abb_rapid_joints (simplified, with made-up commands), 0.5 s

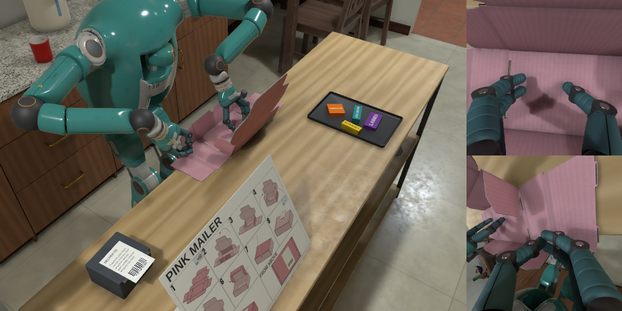R joints 60 88 -47 120 -72 48 -41, 439 -201 47, 15 59 -79, -14 -78 -61, 0, tips 0 -5 144, 12 3 146, -12 4 146. L joints 110 41 -91 113 -114 81 11, 485 34 23, 41 7 -91, 3 -100 -7, 58, tips 0 38 146, 12 -37 146, -12 -37 147. Torso joints 434. Base. Camera 1178 -984 995, -43 60 -68, 81 58 0
T_ROB_R: MoveAbsJ [59.6,88.2,-47.5,119.9,-71.7,48.5,-41.2], v10, fine, tool0;
T_ROB_R: g_MoveTo 0.0;
T_ROB_R: Set_thumb [0.0,-4.6,144.0];
T_ROB_R: Set_index [11.5,3.1,145.9];
T_ROB_R: Set_middle [-11.5,3.7,146.1];
T_ROB_L: MoveAbsJ [109.8,41.1,-90.6,112.5,-114.5,80.6,10.7], v10, fine, tool0;
T_ROB_L: g_MoveTo 58.1;
T_ROB_L: Set_thumb [0.0,38.3,145.6];
T_ROB_L: Set_index [11.5,-36.6,146.4];
T_ROB_L: Set_middle [-11.5,-37.1,147.0];
Set_torso [433.8];
Set_base [0.0,0.0,0.0];

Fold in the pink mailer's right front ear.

T_ROB_R: MoveAbsJ [49.8,97.2,-45.5,133.3,-70.7,37.0,-47.3], v200, fine, tool0;
T_ROB_R: Set_thumb [0.0,-4.6,144.4];
T_ROB_R: Set_index [11.5,2.2,146.0];
T_ROB_L: MoveAbsJ [109.0,40.5,-91.2,111.8,-114.9,80.1,10.9], v20, fine, tool0;
T_ROB_L: g_MoveTo 58.8;
T_ROB_L: Set_thumb [0.0,42.4,145.6];
T_ROB_L: Set_index [11.5,-36.1,146.6];
T_ROB_L: Set_middle [-11.5,-29.2,146.4];
Set_base [0.0,-0.1,0.0];
